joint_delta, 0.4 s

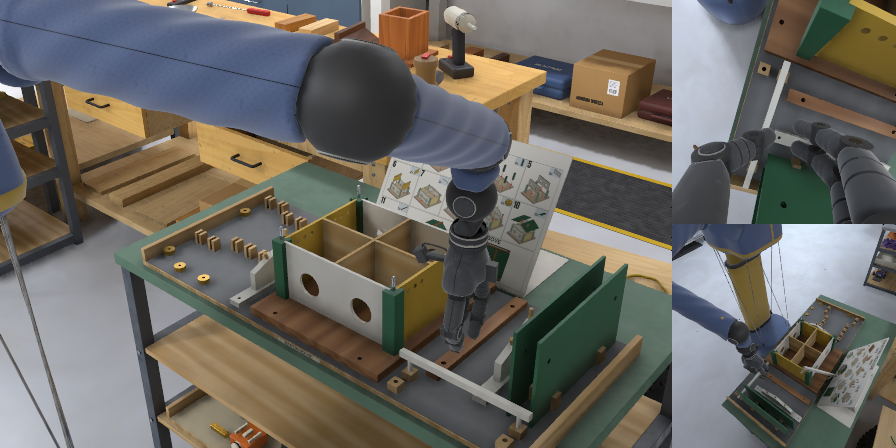R joints 82 72 -109 95 -61 -3 91, 650 -619 135, 3 4 -100, 93 35 4, 21, tips 0 -22 177, 15 21 178, -15 20 179. Torso joints 884. Base. Camera -241 -1312 968, 58 65 -49, 73 -68 -3

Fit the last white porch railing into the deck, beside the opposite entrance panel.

R461519508498530470626501t500499500i500500500m500501500 B500500500
